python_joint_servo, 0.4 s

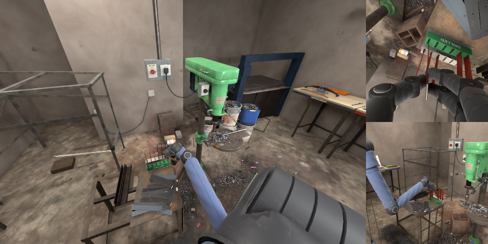R joints 4 14 22 103 -26 -66 -75, 789 -576 266, 64 -24 -73, 17 97 -17, 0, tips 0 -10 176, 15 9 178, -15 10 177. Torso joints 827. Base. Head -45 32. Camera 118 -71 1084, 60 -60 -53, -71 -71 0
arm.servo_j([0.072, 0.250, 0.376, 1.801, -0.449, -1.158, -1.302])
arm.gripper.move(0.000)
arm.move_thumb(0.000, -0.010, 0.176)
arm.move_index(0.015, 0.009, 0.178)
arm.move_middle(-0.015, 0.010, 0.177)
torso.move(0.827)
base.move(0.000, 0.000, 0.000)
head.move(-0.786, 0.558)

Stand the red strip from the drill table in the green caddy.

arm.servo_j([0.187, 0.196, 0.294, 1.715, -0.327, -1.252, -1.168])
arm.move_thumb(0.000, 0.017, 0.159)
arm.move_index(0.015, -0.012, 0.166)
arm.move_middle(-0.015, -0.012, 0.166)
head.move(-0.784, 0.557)
